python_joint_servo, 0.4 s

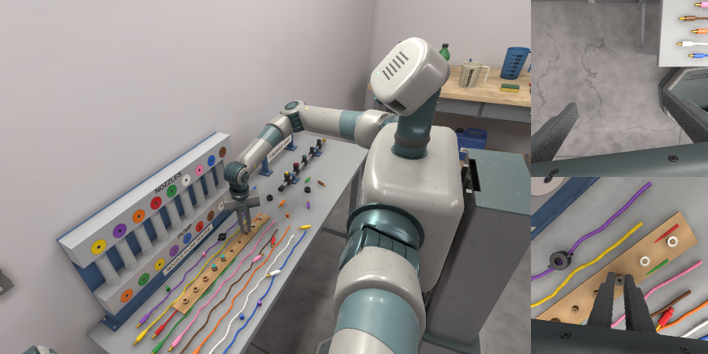R joints 82 30 -102 105 -101 77 -48, 561 -116 36, 0 0 -100, -81 -58 0, 14. L joints 18 108 -22 111 105 -81 14, 397 602 260, 0 0 -100, 0 -100 0, 128. Torso joints 772. Base. Camera 76 613 876, 38 -73 -57, -91 -40 -9
right.servo_j([1.434, 0.531, -1.773, 1.839, -1.766, 1.339, -0.846])
right.gripper.move(0.014)
left.servo_j([0.314, 1.888, -0.376, 1.941, 1.837, -1.419, 0.243])
left.gripper.move(0.128)
torso.move(0.772)
base.move(0.000, 0.000, 0.000)

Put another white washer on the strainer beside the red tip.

right.servo_j([1.496, 0.704, -1.752, 1.941, -1.713, 1.374, -0.933])
right.gripper.move(0.010)
left.servo_j([0.314, 1.888, -0.376, 1.943, 1.837, -1.419, 0.245])
